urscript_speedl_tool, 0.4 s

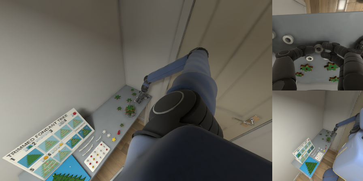R 50 882 758, -17 98 13, -64 -1 -77, 17, tips 0 -19 157, 15 21 159, -15 20 159. Base. Head -55 43. Camera 899, 0 68 73, 100 0 0

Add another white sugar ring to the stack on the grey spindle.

speedl(in_tool([-0.024, 0.066, -0.200, 0.00, 0.00, 0.00]), a=5)
rq_move(251)
set_thumb([0.000, 0.003, -0.001])
set_index([0.000, 0.000, 0.000])
set_middle([0.000, 0.000, 0.000])
set_base([0.000, 0.000, 0.000])
set_head([0.00, 0.00])
